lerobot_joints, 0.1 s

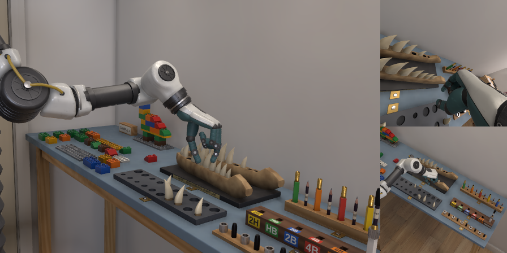R joints 12 31 82 -2 -67 40, 474 -534 915, -4 -15 -99, 75 -66 7, 10, tips 15 29 125, 15 65 125, 7 43 71, -10 42 64, -21 38 58. Torso joints 448. Base. Camera -250 -1221 1195, 68 70 -20, 72 -69 4
{"j1.pos": 12.2, "j2.pos": 31.1, "j3.pos": 81.8, "j4.pos": -1.6, "j5.pos": -67.2, "j6.pos": 40.0, "grip.pos": 11, "thumb_x.pos": 14.9, "thumb_y.pos": 28.5, "thumb_z.pos": 124.7, "index_x.pos": 15.2, "index_y.pos": 65.0, "index_z.pos": 125.4, "middle_x.pos": 6.8, "middle_y.pos": 42.9, "middle_z.pos": 70.9, "ring_x.pos": -9.7, "ring_y.pos": 41.5, "ring_z.pos": 64.1, "little_x.pos": -21.2, "little_y.pos": 38.1, "little_z.pos": 57.7, "t1.pos": 447.8, "forward.pos": 0.0, "left.pos": 0.0, "turn_left.pos": 0.0}

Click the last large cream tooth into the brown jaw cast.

{"j1.pos": 14.4, "j2.pos": 25.5, "j3.pos": 79.3, "j4.pos": -14.2, "j5.pos": -79.6, "j6.pos": 55.2, "grip.pos": 11, "thumb_x.pos": 15.0, "thumb_y.pos": 28.6, "thumb_z.pos": 124.8, "index_x.pos": 15.0, "index_y.pos": 65.6, "index_z.pos": 125.5, "middle_x.pos": 5.7, "middle_y.pos": 43.0, "middle_z.pos": 72.5, "ring_x.pos": -9.8, "ring_y.pos": 41.2, "ring_z.pos": 64.8, "little_x.pos": -21.2, "little_y.pos": 38.1, "little_z.pos": 58.5, "t1.pos": 447.8, "forward.pos": 0.0, "left.pos": 0.1, "turn_left.pos": 0.0}
